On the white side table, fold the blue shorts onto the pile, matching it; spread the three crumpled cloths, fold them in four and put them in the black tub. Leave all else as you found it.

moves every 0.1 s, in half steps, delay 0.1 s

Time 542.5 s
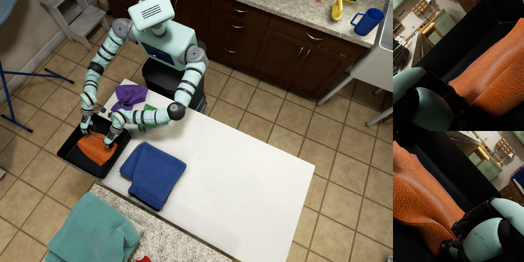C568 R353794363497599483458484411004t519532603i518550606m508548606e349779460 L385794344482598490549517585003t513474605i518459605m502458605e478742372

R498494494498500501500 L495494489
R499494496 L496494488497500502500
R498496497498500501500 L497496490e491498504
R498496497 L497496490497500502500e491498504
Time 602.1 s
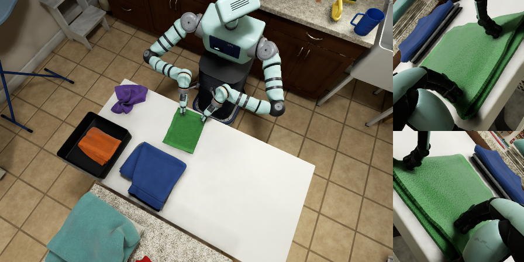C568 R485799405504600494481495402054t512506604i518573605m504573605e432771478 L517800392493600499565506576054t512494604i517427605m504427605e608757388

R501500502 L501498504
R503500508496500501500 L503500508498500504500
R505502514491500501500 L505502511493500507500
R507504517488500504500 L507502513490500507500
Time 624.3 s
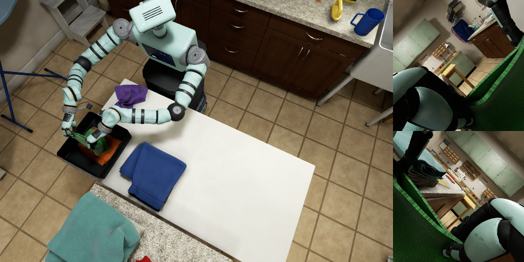C568 R351757343495589455481455413001t513529605i518543606m503542607e342756450 L378757330467589468556546569000t513470605i518458605m503459606e478744372

L501496502
hold
R500498497498500501500 L500496497
R497498490 L497498490498500501500
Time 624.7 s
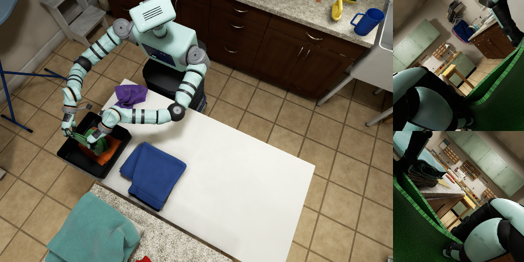C568 R351757343495589455481455413001t513529605i518543606m503542607e342756450 L378757329467589468556546569000t513470605i518458605m503459606e478744373

R494500485497502500500 L495500484497500502500
R492502481496502501500 L493500480495500504500
R490502480 L490502480495498504500
R491504477496500501500 L489504478495498504500
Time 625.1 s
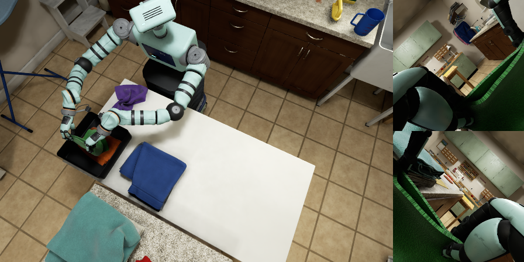C568 R349758338494588453480453414001t513529605i518543606m503542607e344756448 L376758325466588466555548568000t513470605i518458606m503459606e475744374

R490504475496502501500 L491506477495498504500
R488506477496502501500 L491508477495500504500
R491508477496500501500 L492508476495500504500
R491508477495500504500 L491508477494500505500
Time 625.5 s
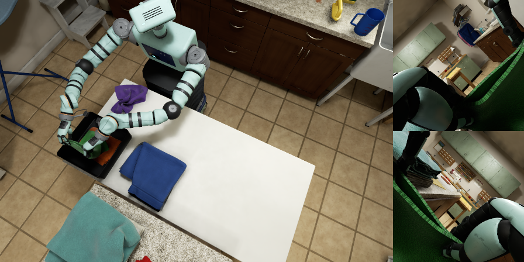C568 R346760333494587451480450416001t513529605i518543606m503542607e347755444 L373760319464586463553551567000t513470605i518458606m503459606e471744375

R489508478495502504500 L491508477495498506500
R490510480496502501500 L492510479495498506500
R492510481496500501500 L494512482494500505500
R493510483496500501500 L494512485495500504500
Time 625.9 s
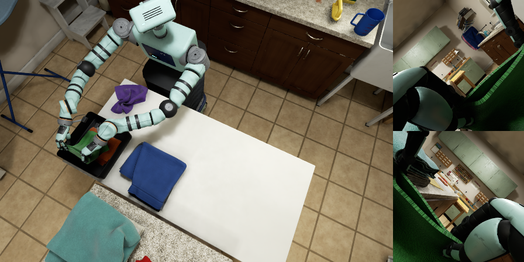C568 R343763327493585448480447417001t513529605i518543606m503542607e350755441 L370764313461583459551556565000t513470605i518458606m503459606e467744378

R494510485 L497510485495500504500
R496508488497500502500 L497508490495500504500
R498504494 L501504494
Rm502483489 L503498500
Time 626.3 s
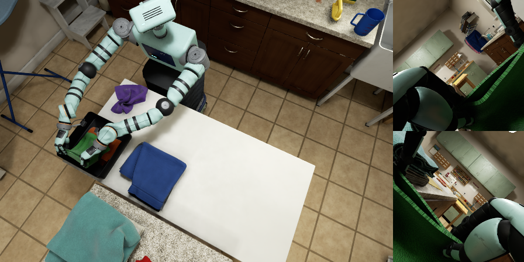C568 R341766323492584446480446418001t513529605i518543606m503542607e352755439 L368766310460581457550559564000t513470605i518458606m503459606e463744380

hold
hold
hold
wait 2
R505496504 L506496505
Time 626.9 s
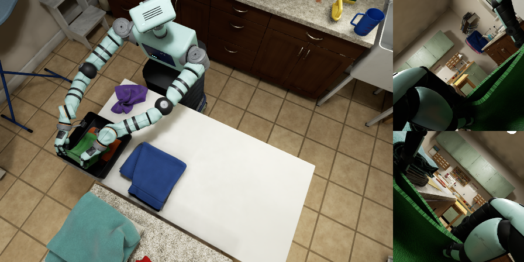C568 R341766323492584446480445419001t513529605i518543606m503542607e352755439 L368766310460581457550559564000t513470605i518458606m503459606e463744381

hold
hold
hold
R505504506500502500500 L505504506
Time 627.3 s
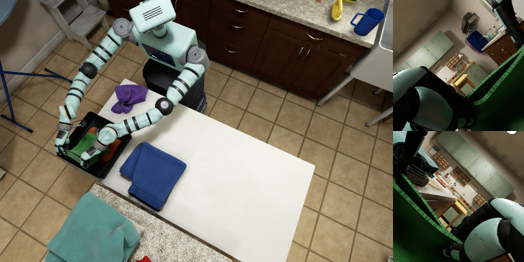C568 R341766323492584446480445419001t513529605i518543606m503542607e352755439 L368766310460581457550559564000t513470605i518458606m503459606e463744380

R505512511497504500500 L504512509500504500500
R506514515497506500500 L505516511500506500500
R507514517498506501500 L505518511502506499500
R508516519497506502500 L505516514502506499500
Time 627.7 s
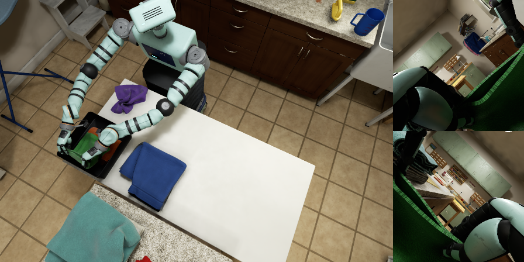C568 R342770326490583445477444420001t513529605i518543606m503542607e351760441 L369770311459581459552558562000t513470605i518458606m503459606e464747380

R510516520497508502500 L507514517500508500500
R508514521498508501500 L508514519500508500500
R511512522497506500500 L508512519502506499500
R512508526498506501500 L509510523502506499500e517506493
